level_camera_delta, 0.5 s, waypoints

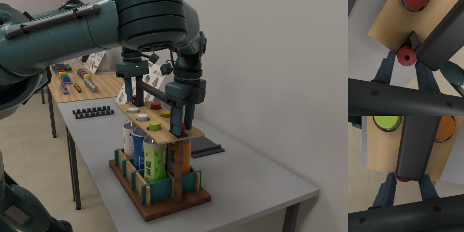R 28 273 687, -5 100 4, 61 0 79, 36. L -129 273 966, 5 100 -4, -61 0 -79, 35. Base. Camera 1262, 1 33 94, 100 -2 0

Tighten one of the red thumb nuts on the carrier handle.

R500500501500485500490 L500500499500485500490 B500500500
